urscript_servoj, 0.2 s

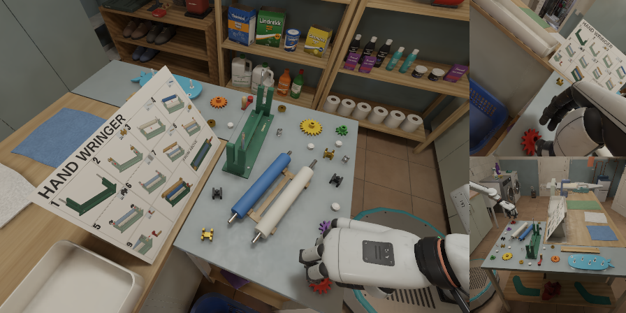R joints -27 15 109 -51 37 57, 632 230 77, -1 -1 -100, 99 -14 -1, 28, tips 22 42 176, 34 91 178, 9 91 178, -14 57 94, -31 55 84. Torso joints 465. Base. Camera 819 325 593, 10 -58 -81, -99 -17 0
servoj([-0.4785, 0.2657, 1.8943, -0.8843, 0.6449, 0.9867])
rq_move(203)
set_thumb([0.022, 0.042, 0.176])
set_index([0.034, 0.091, 0.178])
set_middle([0.009, 0.091, 0.178])
set_ring([-0.014, 0.057, 0.094])
set_little([-0.031, 0.055, 0.084])
set_torso([0.465])
set_base([0.000, 0.000, 0.0000])

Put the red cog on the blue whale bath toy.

servoj([-0.4781, 0.2754, 1.8984, -0.9011, 0.6247, 1.0191])
rq_move(204)
set_index([0.034, 0.090, 0.178])
set_ring([-0.014, 0.058, 0.094])
set_little([-0.030, 0.055, 0.084])
